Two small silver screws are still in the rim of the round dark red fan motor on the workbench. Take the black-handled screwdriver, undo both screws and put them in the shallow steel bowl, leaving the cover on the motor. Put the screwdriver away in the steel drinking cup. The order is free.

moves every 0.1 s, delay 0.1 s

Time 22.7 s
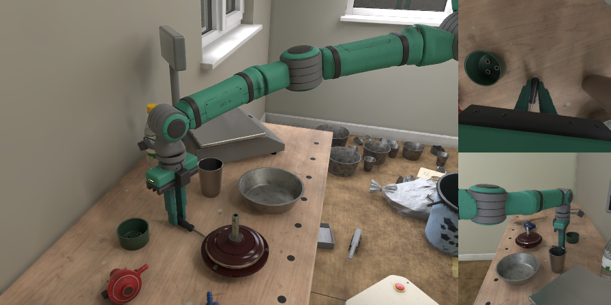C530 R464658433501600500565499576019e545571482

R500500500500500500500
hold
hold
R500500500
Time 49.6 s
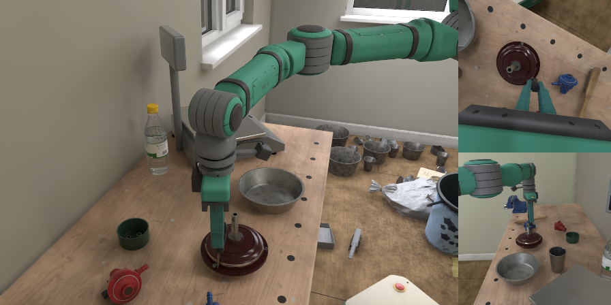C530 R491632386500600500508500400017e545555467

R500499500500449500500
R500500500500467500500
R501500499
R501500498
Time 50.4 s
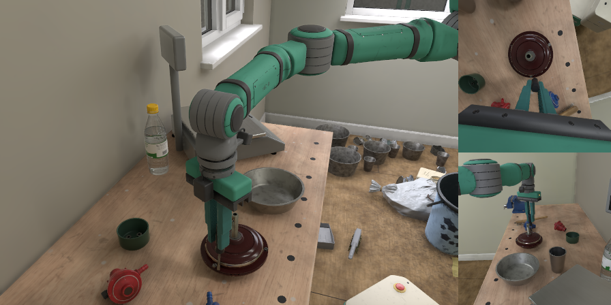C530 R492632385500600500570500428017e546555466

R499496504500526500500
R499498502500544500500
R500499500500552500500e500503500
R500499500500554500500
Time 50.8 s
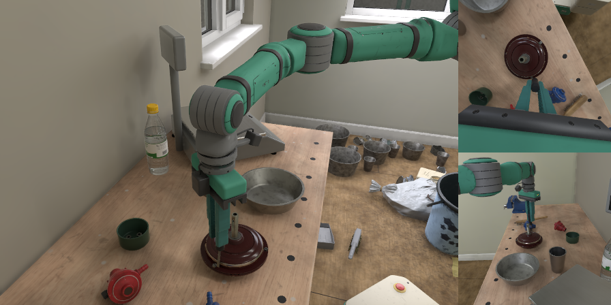C530 R492631386500600500540500408017e545554467

R501500499500554500500
R500500498500554500500
R501500497500553500500
R501500497500553500500
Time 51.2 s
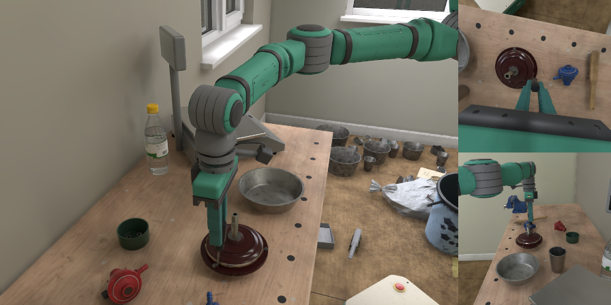C530 R491630386500600500462500407017e545555467

R500500498500554500500
R500499497500554500500
R500499497500553500500
R500500497500553500500
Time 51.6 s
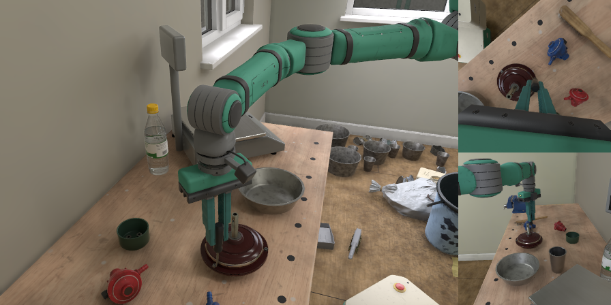C530 R491630386500600500407500462017e545554466

R501500496501553500500
R499500499501554500500
R497500502500554501500e500504501
R496501505500551501500
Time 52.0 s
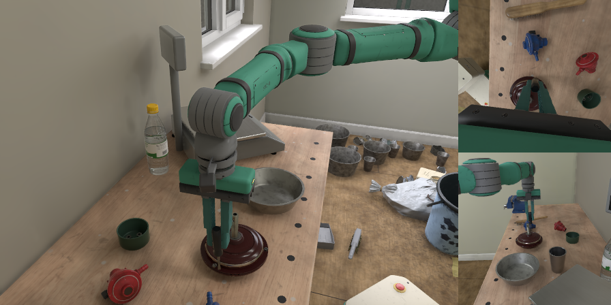C530 R492631383500600500408500538017e546554463

R497502505500533500500
R498501504
R500500503
R501500502500500500500
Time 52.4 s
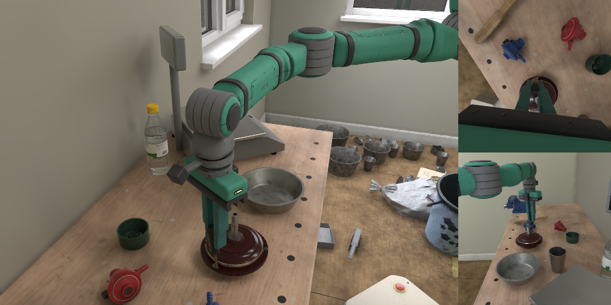C530 R490631385500600500437500577017e546556465

hold
R501500501500496500500
R501500499500477500500
R501501498501457500500
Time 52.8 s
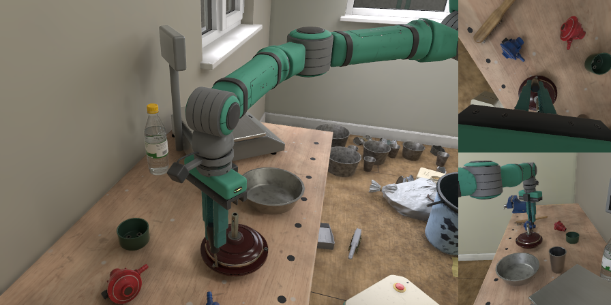C530 R490631386500600499435500576017e545556467

R502501497501447500500
R502500497500446500500
R502500498499445500500
R502500498500445500500
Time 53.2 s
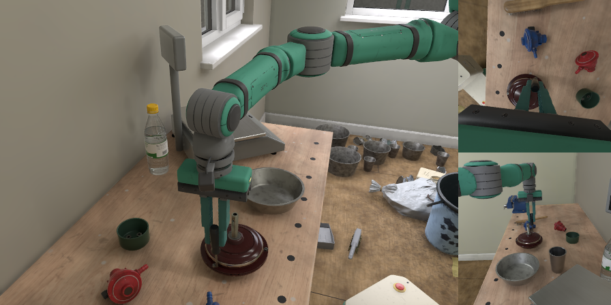C530 R491632386500600500401500517017e546556466

R503499497500445500500
R502499499500445500500
R500500503500445500500
R499500505500445500500
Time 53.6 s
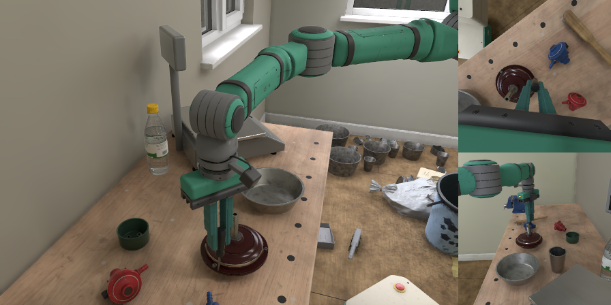C530 R492632384500600500420500439017e546555465

R499499504500445499500
R499499504500446499500
R499500503500446500500
R500500502499445500500
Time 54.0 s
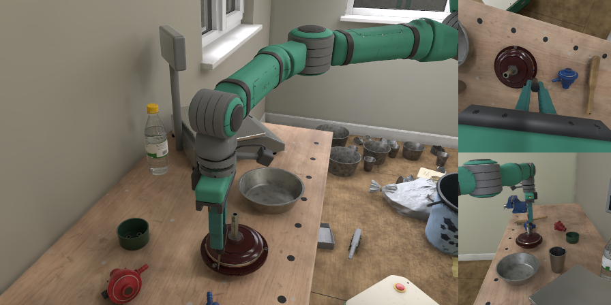C530 R492632386500600500489500401017e546555466

R500499501500445500500
R500499501500449500500
R500497500500471500500
R501495498500498500500
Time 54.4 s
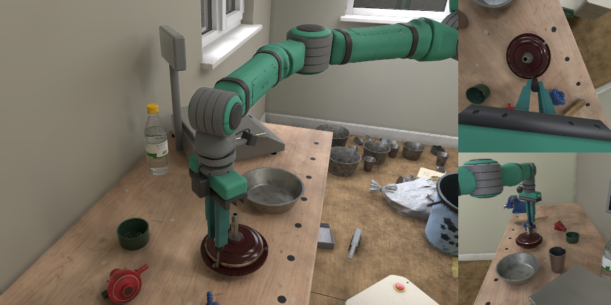C530 R491632387500600500563500422017e545555467

R501496498501525501500
R501498498501544501500
R502499496500552500500
R502499495500553500500e501504497
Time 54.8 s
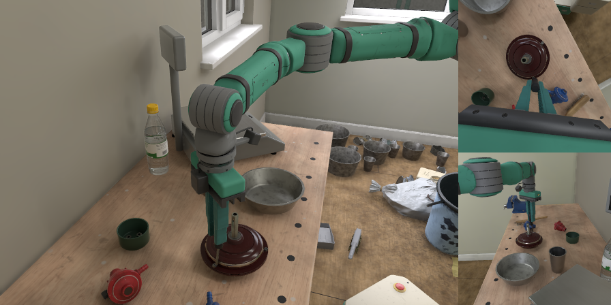C530 R491630387500600500539501408017e545554468

R502499497500553500500
R500500500500553500500
R498500502500554500500
R497500503500554500500
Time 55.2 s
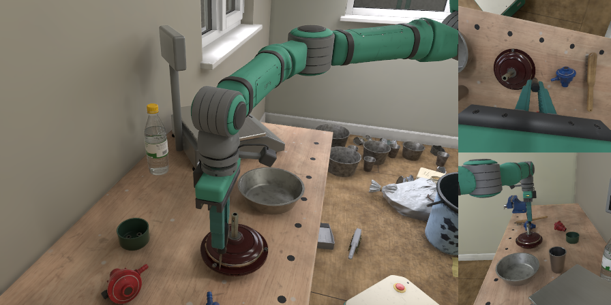C530 R493630384500600500463500407017e546555465

R498500502500554500500
R498500501500554500500
R499500500500554500500
R499499499500554500500
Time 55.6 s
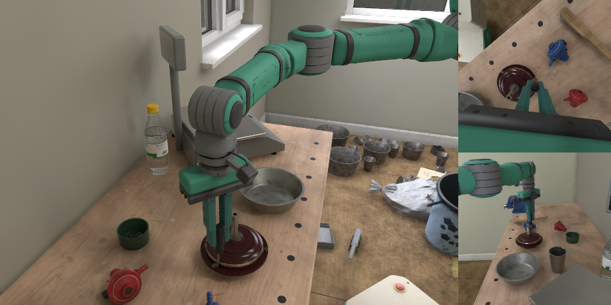C530 R491630385500600500408500461017e546555465

R499499499500554500500
R499500499500554500500
R499501499500554501500
R500502498501550501500
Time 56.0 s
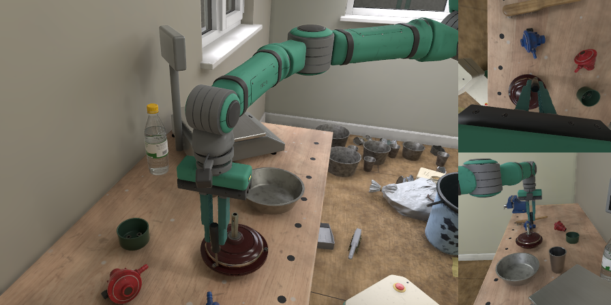C530 R491630386500600500408501539017e545555465

R500501499500531500500
R501501499500511500500
R502500498
R503500498
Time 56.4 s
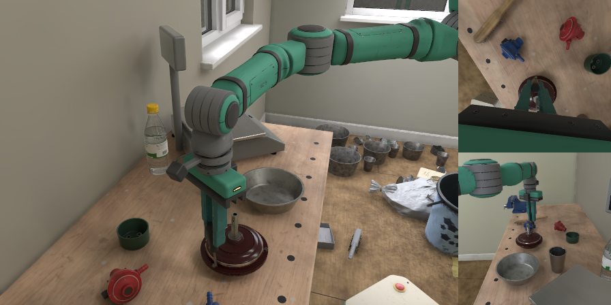C530 R490631386500600500436500577017e546555466

R501500502500500500500
R499500505500497500500
R498501504500478499500
R498501501500458499500
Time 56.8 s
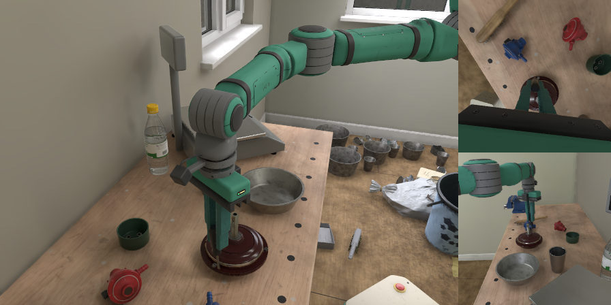C530 R491631385500600500435500576017e546555465

R499501500500448500500
R500500500499446500500
R501499500499446500500
R502499500500446500500
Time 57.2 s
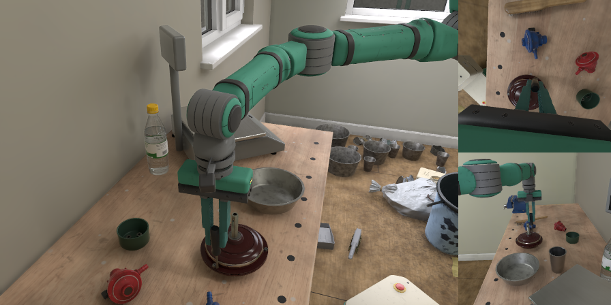C530 R491632386500600500401500516017e546555465

R502500500500445500500
R503500499500445500500
R502500498500445500500
R502499499500445499500
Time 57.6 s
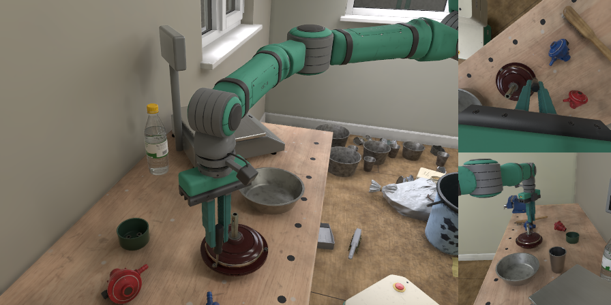C530 R491632386500600500420500441017e545555467

R502499499500445500500
R503499497500445501500
R501500499500445500500
R499500502500445499500
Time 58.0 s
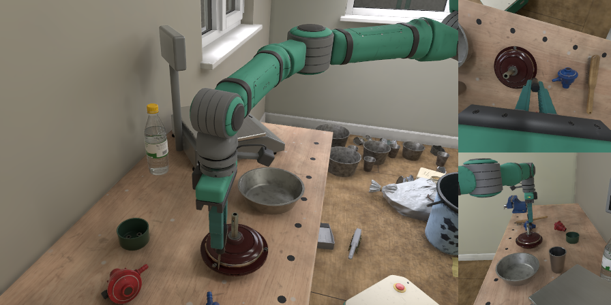C530 R492632385500600500488500401017e545554466

R498500505500446500500
R497499506500450500500
R498499504500468500500
R499499502500488500500
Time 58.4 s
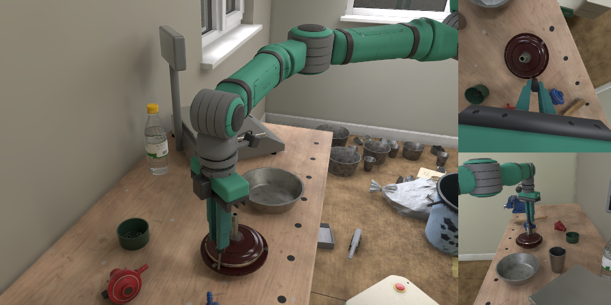C530 R492632386500600500562500421017e545554466

R499500501
hold
R500499500
R501497499500503500500
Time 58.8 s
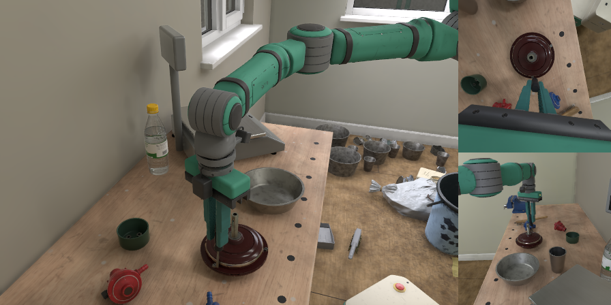C530 R491632387500600500570500428017e545554467

R501495499500509500500
R501496498501526501500e500501499
R502498497500543500500
R503500495500551500500
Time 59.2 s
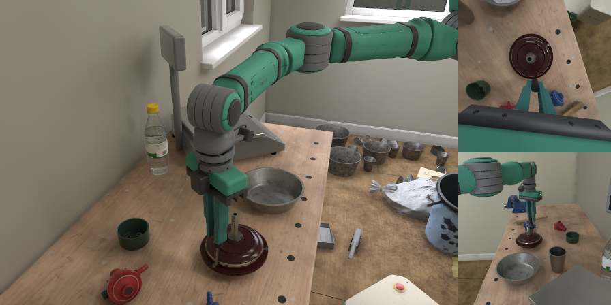C530 R491630388500600500561500421017e545554468

R504499494500552500500
R503499495500553500500
R499500501500554500500
R497500504500554500500
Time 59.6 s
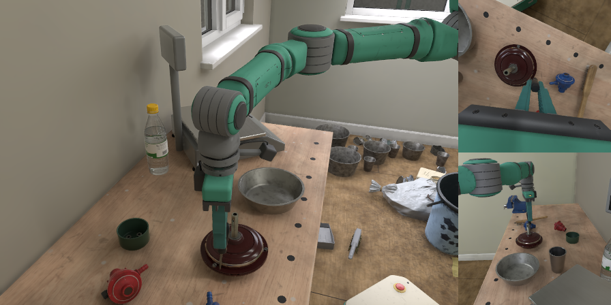C530 R493630384500600500483500402017e546554465

R496500504500555500500
R497499502500555500500
R498500501500554500500
R499499500500553500500
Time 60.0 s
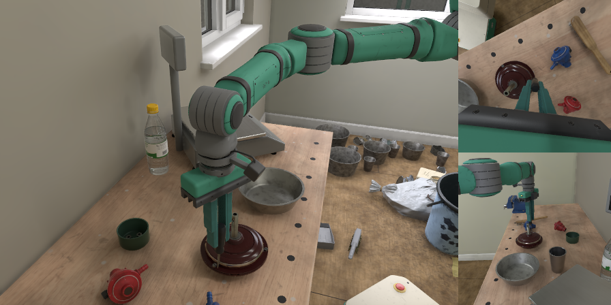C530 R492630385500600500417500444017e546554465

R499500499500554500500
R499499498500554500500
R500500498500553500500
R500500497500553501500e501504497
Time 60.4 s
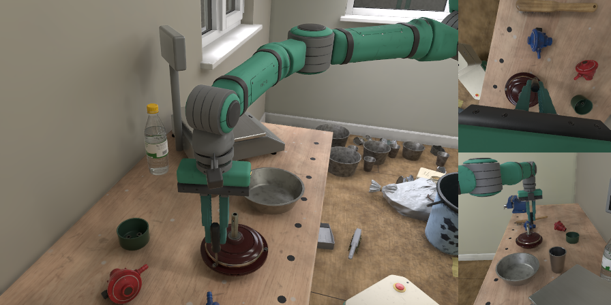C530 R491630386500600500402501521017e545554466

R499502498501550501500
R501502498500532500500
R502501499
R502500499500501500500
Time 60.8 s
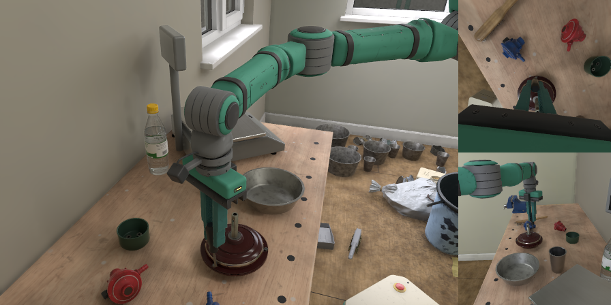C530 R490631386500600500436500577017e546555465

R501500501
R499500504
R498500506500497500500
R498500504500478500500
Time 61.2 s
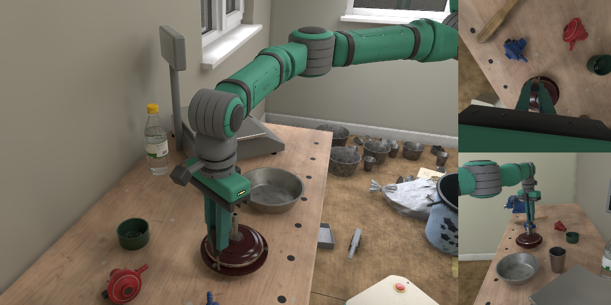C530 R491631385500600500436500577017e546555465

R499501500500458500500
R500501499500448500500
R501500499500445500500
R501499500500445500500
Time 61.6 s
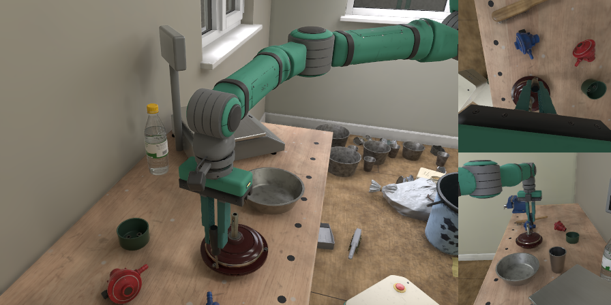C530 R491632385500600500407500536017e546555465

R502500500500445500500
R502500499500445499500
R503499498500445499500
R503499498500445500500
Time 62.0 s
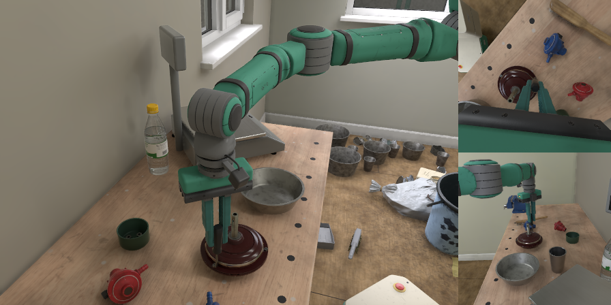C530 R491632386500600500410500457017e545555466

R502500499499445500500
R502500499500445499500
R502500498500444500500
R502499498500444500500
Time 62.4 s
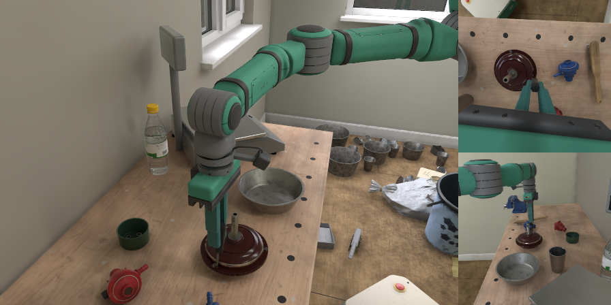C530 R491632386500600500468500405017e545555466

R499499503500445500500
R497499505500446500500
R496499507500450500500
R498497504500472500500
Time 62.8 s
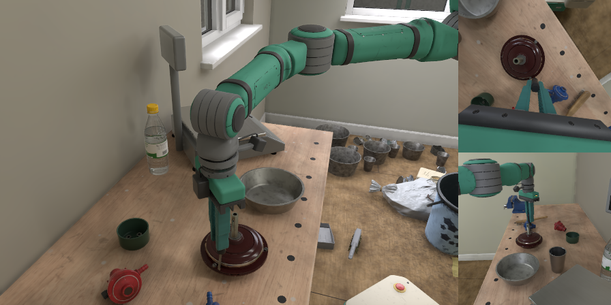C530 R492632385500600500548500412017e546555466

R499495502500499500500
R500496500500525500500
R501498500500544500500
R501499499500552500500
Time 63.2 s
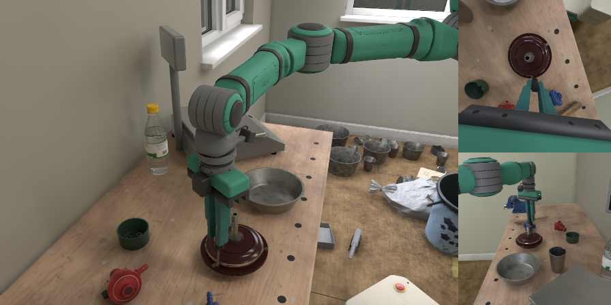C530 R491630386500600500556500417017e545554467

R501499498500553500500
R501500497500553500500e500504498
R501500497500554500500
R501500497500554500500
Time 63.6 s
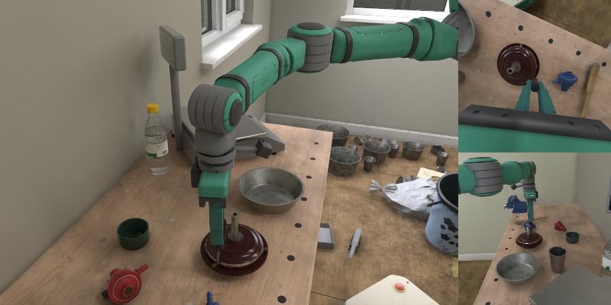C530 R491630387500600500481500402017e545554467

R501499497500553500500
R501500497500553500500
R501500496500553500500
R501500495501553500500
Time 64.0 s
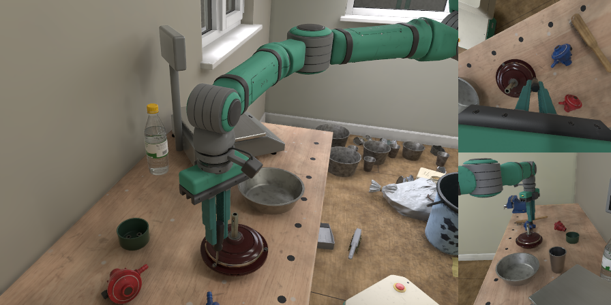C530 R491630387500600500417500445017e545554467

R500500497501554500500
R497499502500554501500
R495499505500554501500
R495500505500555500500
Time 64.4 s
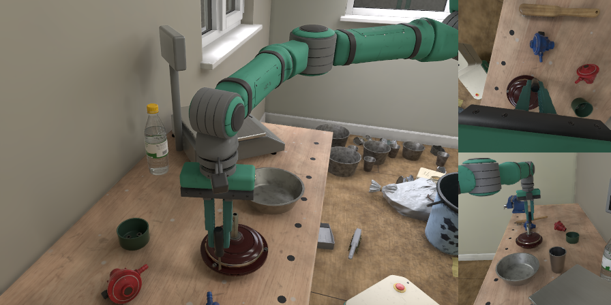C530 R492630383500600500402500519017e546554464

R497502503500551500500
R498502503500532500500
R500501502
R501500501500502500500
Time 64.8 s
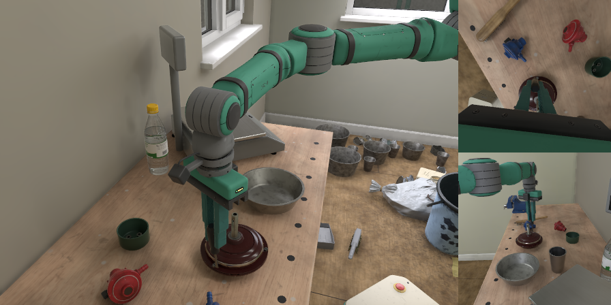C530 R490631385500600500435500576017e546554465

R501500501
R501500501
R501500501500496500500
R501501499500477500500
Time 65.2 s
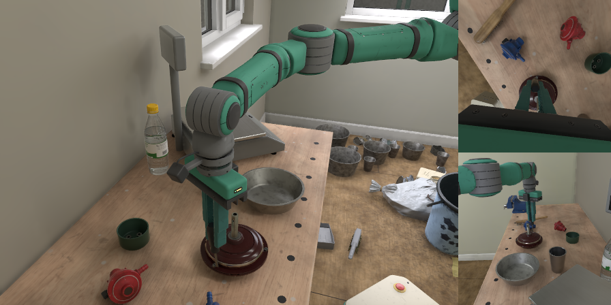C530 R491631386500600500437500578017e546554466

R501501498500457500500
R501501497500448500500
R502500497500446500500
R502500498500445500500
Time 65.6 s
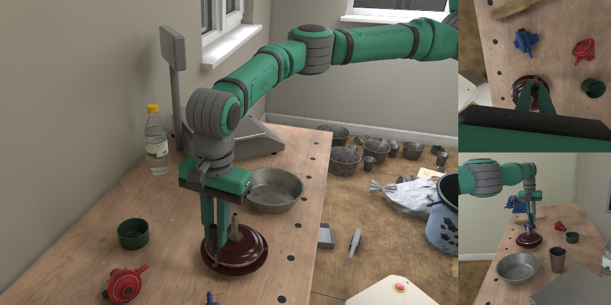C530 R490632386500600500407500536017e546554466

R502499499499445500500
R502499500499446499500
R502499499500446500500
R502500499500445500500
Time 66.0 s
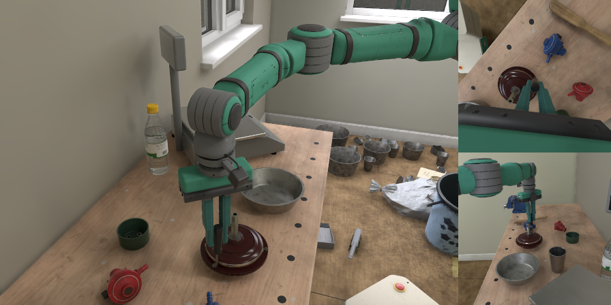C530 R491632386500600500409500458017e545554466

R503500498500445500500
R501500501500445500500
R499499504500445500500
R497499506500446500500
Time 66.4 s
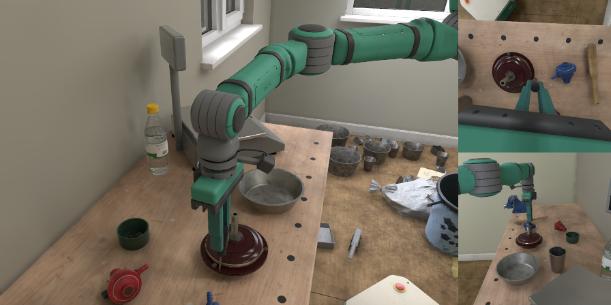C530 R493632384500600500469500405017e546554465

R498499505500446500500
R498500504500446500500
R499500503500449500500
R499500501500468500500
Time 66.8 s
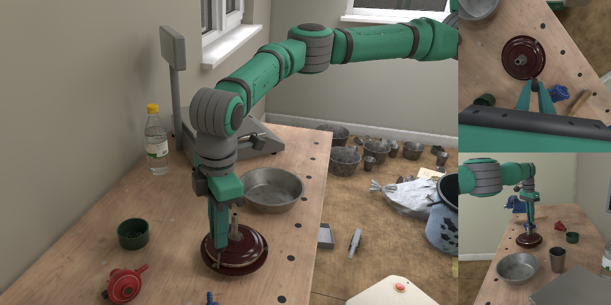C530 R492631386500600500546500411017e545554467

R500499500500488500500
hold
hold
hold
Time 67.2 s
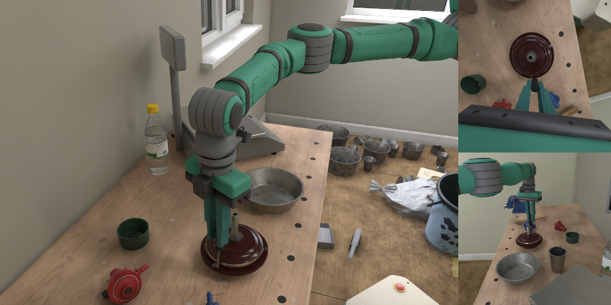C530 R491631387500600500569500428017e545554467

hold
R501500499500499500500
hold
R501499499
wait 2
